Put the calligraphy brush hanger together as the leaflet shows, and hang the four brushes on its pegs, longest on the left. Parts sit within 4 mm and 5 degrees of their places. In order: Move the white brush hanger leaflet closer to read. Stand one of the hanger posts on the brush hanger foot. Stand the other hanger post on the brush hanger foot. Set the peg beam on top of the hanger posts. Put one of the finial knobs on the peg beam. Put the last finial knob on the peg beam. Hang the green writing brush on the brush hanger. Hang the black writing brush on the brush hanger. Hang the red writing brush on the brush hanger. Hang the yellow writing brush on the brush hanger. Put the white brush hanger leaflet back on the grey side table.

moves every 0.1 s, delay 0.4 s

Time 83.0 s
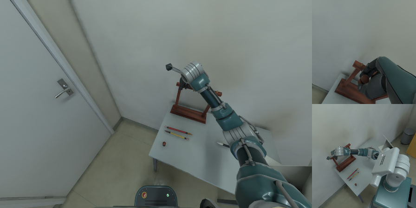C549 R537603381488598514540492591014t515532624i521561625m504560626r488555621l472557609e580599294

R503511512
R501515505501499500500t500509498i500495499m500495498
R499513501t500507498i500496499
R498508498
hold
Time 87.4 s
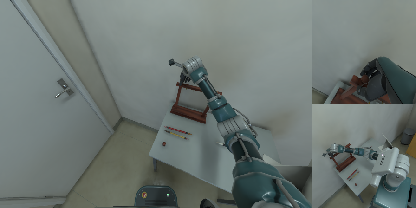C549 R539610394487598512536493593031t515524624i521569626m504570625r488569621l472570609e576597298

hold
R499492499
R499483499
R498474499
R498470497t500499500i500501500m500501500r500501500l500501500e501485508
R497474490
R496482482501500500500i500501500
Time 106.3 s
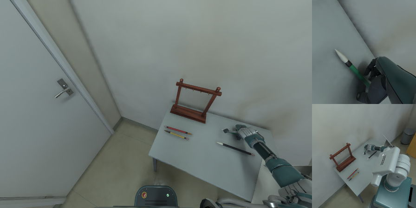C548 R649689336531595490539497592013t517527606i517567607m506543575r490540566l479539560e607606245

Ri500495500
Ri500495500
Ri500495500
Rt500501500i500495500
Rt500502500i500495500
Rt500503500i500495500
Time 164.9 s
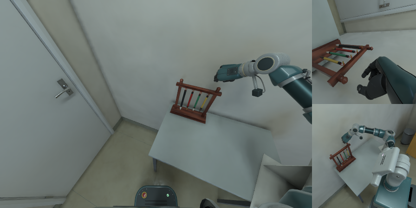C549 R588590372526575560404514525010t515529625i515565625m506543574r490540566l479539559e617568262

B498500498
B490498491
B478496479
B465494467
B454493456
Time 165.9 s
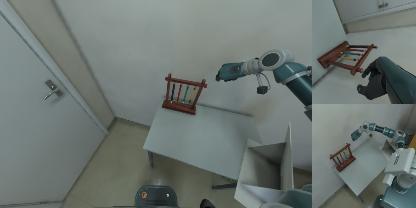C549 R589590371525577559404513523010t515529625i515565625m506543574r490540566l479539559e617568261

B442492445
B450493452
Ri501500500 B460494461
B471495472
B484497484
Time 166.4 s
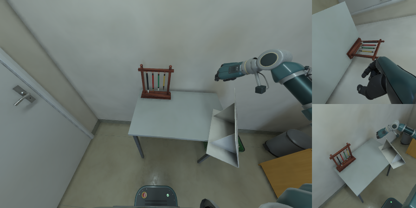C548 R588590372525577559404513523010t515529625i515565625m506543574r490540566l479539559e616568264

Ri499500500
hold
hold
hold
hold
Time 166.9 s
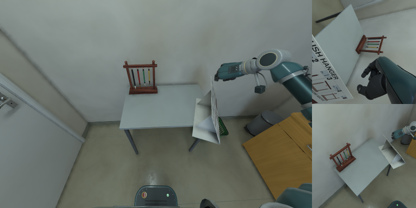C548 R588590373525577560404513523010t515529625i516565625m506543574r490540566l479539559e616568265

hold
hold
hold
hold
hold
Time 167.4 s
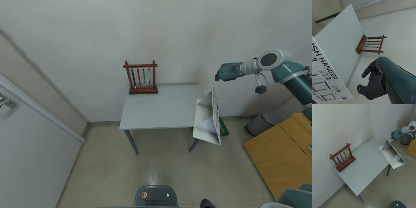C549 R588590372525577559404513523010t515529625i515565626m506543574r490540566l479539559e617568263

hold
Rt500497500i500505501m500500503r500500501
Rt500485502i500518502m500502517r500498510l500500502
Rt500471501i501527501m498521540r498508536l501499523
Rt500465498i503533498m498554546r496542553l497520545
Rt500473496i506523497m498554532r496560545l491553543
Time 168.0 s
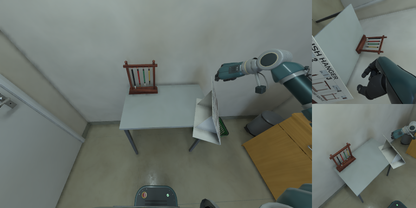C549 R588590372525577559404513523010t515529625i515565626m506543574r490540566l479539559e617568263

Ri505514497m500539511r498552521l492564521
Rm500520501r501533501l496543501
Rr501515497l500520493
Rl500507496
R499500499t500509502i500497501m500497500r500499499l500497501
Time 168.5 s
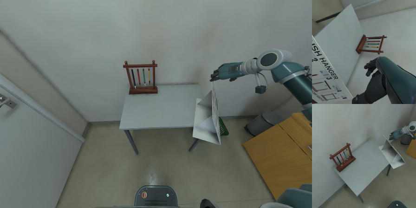C549 R588590372525577559404513523091t515492624i519603625m504593625r486584624l474571609e617568263

R500503500497501500500t500515502i500492501m500490500r500491500l500491504
R500508501494501500500t500517501i500489500m500489499r500487500l500489505
R501513504491502500500t500513500m500489499r500487500l500489502
R503517506488502500500t500511500i500496498m500488500r500487500l500488501
R504520507485503500500t500513500i500494499m500488500r500487500l500489500
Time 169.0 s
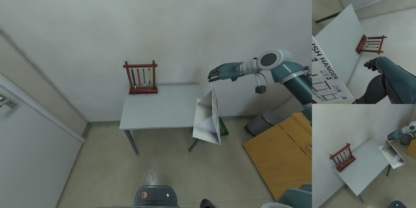C549 R588590372525577559404513523096t515492624i521602625m504604626r487604621l472598606e617568264

R503521506483504500500t500508500i500489500m500488500r500488500l500496500
R502521505483504500500t500505500i500487500m500488500r500488500l500497500
R502520504483503500500t500502500i500488500m500490500r500495500l500497500
R502519503484503500500t500502500i500495500m500495500r500495500
R501518501486503499500t500503500i500495500m500497500r500498500
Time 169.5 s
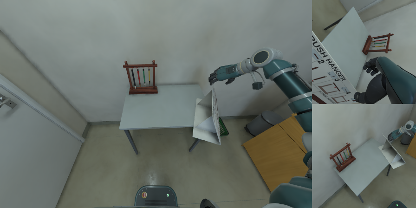C549 R590600375526588540404518523058t515514624i521589625m504585625r487583621l473579610e611570275

R500515500489503499500t500504500i500496500
R499514499491503499500t501503500i500497500
R499513499494502500500t500501500
R499511499
R499506498
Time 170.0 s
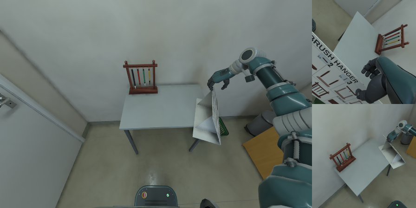C549 R592611376528595512406525522041t515518624i521575625m504574625r487574621l472576610e601570288

R499501498
Rt500501500
hold
hold
hold
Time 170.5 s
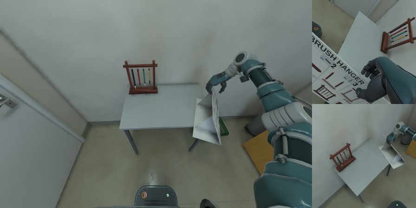C549 R592616376528596504406526523038t515520624i521573625m504573625r487574621l472576610e599571290

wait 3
R498504499
R497509499
R497514499
R498516499
R499514499
R499510498
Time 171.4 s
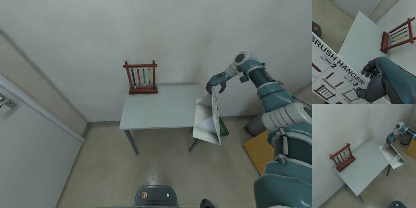C549 R592617376528596505406526523037t515521624i521573625m504573625r487574621l472576610e599572290

R498504498
hold
hold
Rt500503500i500497500m500497500r500497500l500498500
Rt500505500i500495500m500495500r500495500l500496500
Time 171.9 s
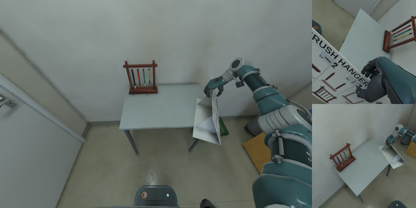C549 R592625376528596504406526523037t515521624i521573625m504573625r487574621l472576610e598575290

Rt500505500
Rt500505500i500495500m500495500r500495500l500496500
Rt500504500i500495500m500495500r500495500l500495500
Rt500504500i500495500m500495500r500495500l500495500
Rt500504500i500495500m500495500r500495500l500495500
Rt500504500i500495500m500495500r500495500l500494500
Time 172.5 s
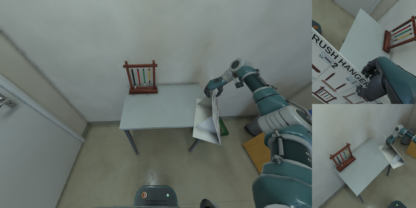C549 R592625376528596505406526523028t515526624i521568625m504569625r487569621l472572610e598575290

Rt500504500i500495500m500495500r500495500l500494500
Rt500504500i500495500m500495500r500495500l500494500
Rt500505500i500495500m500495500r500495500l500494500
Rt500505500i500495500m500495500r500495500l500494500
Rt500505500i500494500m500495500r500495500l501494500
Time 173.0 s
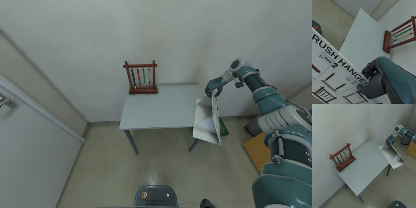C549 R592624376528596505406526523014t515532624i521561625m504561625r487561621l472564610e598575290

Rt500505500i500497500m500495500r500495500
Rt500505500i500500499
Rt501510496i500494497m501498498l500496500
Rt502520491i499488495m501495497r501497499
Rt503528486i499483493m501493495r501495498
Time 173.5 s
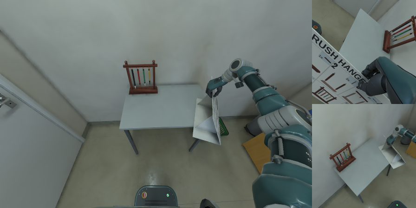C549 R592624376528596505406526523001t515538625i521554626m504554626r487554622l472555610e598575290

Rt503527487l501497499
R499499498m500493496
R503497497
R508494495m500494497
R517488492
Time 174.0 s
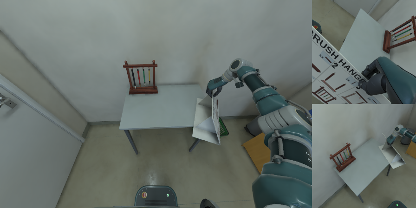C549 R592625376528596505406526523000t516540624i523553625m504552625r488552622l472551610e598575290

R525484489e507488496
R528481488500500500500
R526480488
R518482491500503500500
R509485494500507500500
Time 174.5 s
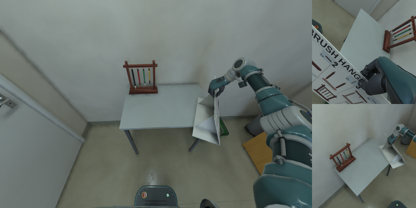C549 R597622374528596505406526523000t517540624i525552625m504552624r488551622l473549609e601572288

R495487497500511499500
R482488500500514499500
R469491504500516499500
R459493507500518500500t501527487i495484493m501495498r501496498
R455495509500519500500
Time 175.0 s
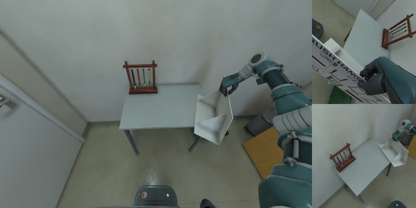C549 R607614370528596503408526529000t517539624i524552625m504552624r488551622l473549609e604569285

R455496509500519500500
R457497508501519500500e494500507
R459497508501519500500
R461495507500519500500
R460494507500519500500
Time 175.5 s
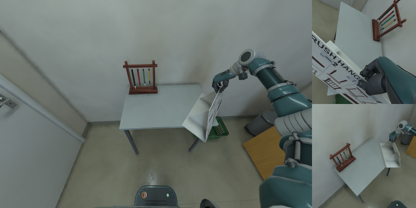C549 R590610374528596493421527555000t517539624i524552625m505552625r488550621l473549609e603570286

R460494507501520500500t501528487i495483492r500497498
R460494507501520500500
R460493506500519500500
R460493505500519499500i498484493
R462496505500518499500
